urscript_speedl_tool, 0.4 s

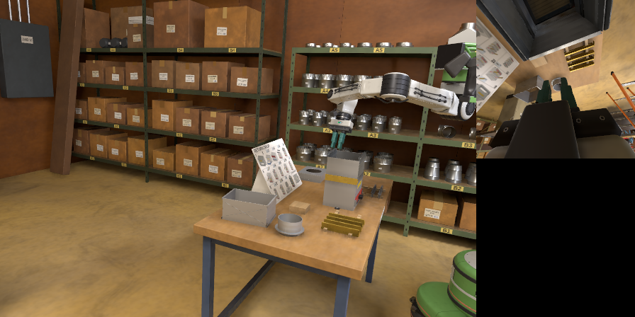R 474 289 1596, -21 94 -27, 79 0 -62, 22. Base. Camera 604, 1 22 97, 100 -4 0

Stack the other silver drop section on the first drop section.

speedl(in_tool([0.000, 0.000, 0.000, 0.00, 0.00, 0.00]), a=5)
rq_move(196)
set_base([0.180, 0.140, -0.179])
